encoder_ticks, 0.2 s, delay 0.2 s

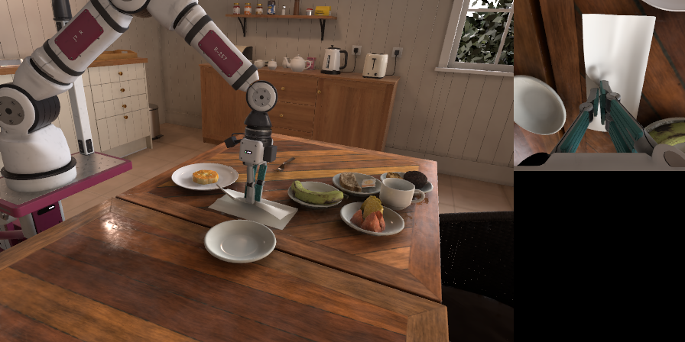R joints -26 43 -6 90 -4 50 25, 864 187 43, 0 -13 -99, 1 99 -13, 2. Torso joints 294. Camera 1187 -468 422, -40 83 -39, 90 44 4
1750,2539,1982,3071,2001,2618,2333,2,294

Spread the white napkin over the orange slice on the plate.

1807,2495,2030,3085,2055,2617,2271,0,294
